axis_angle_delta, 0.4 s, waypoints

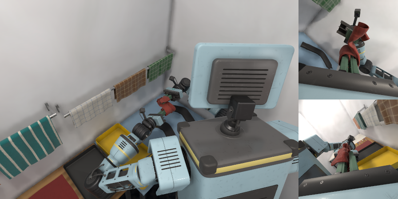R 455 143 350, -55 84 -1, 78 51 -37, 8. L 424 127 306, 59 -81 -1, -64 -48 60, 4. Base. Camera -265 391 1099, 70 -17 -70, -21 -98 2

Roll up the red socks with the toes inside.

right position: 0.9 0.2 -1.3; rotation: -0.54 0.84 -0.03 11.5; gripper: 0.4
left position: 0.0 -0.1 0.1; rotation: -0.62 0.78 0.01 8.1; gripper: 0.4
base: 0.0 0.0 0.0
